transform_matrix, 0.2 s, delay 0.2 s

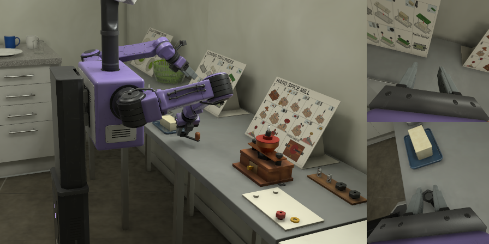R 403 168 48, 5 64 -77, 100 -7 0, 27. L 534 413 238, 73 10 -67, 14 -99 0, 52. Base. Camera -345 -1723 784, 35 88 -32, 93 -36 3
right matrix: 0.050 0.998 0.045 0.403 0.764 -0.067 0.642 0.168 0.643 0.003 -0.766 0.048; gripper: 0.027
left matrix: 0.665 0.139 0.734 0.534 0.096 -0.990 0.100 0.413 0.741 0.003 -0.672 0.238; gripper: 0.052
base: 0.000 0.000 0.000

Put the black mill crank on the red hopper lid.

right matrix: 0.108 0.990 0.092 0.440 0.758 -0.142 0.636 0.092 0.643 0.001 -0.766 0.108; gripper: 0.000
left matrix: 0.665 0.139 0.734 0.534 0.096 -0.990 0.101 0.412 0.741 0.003 -0.672 0.238
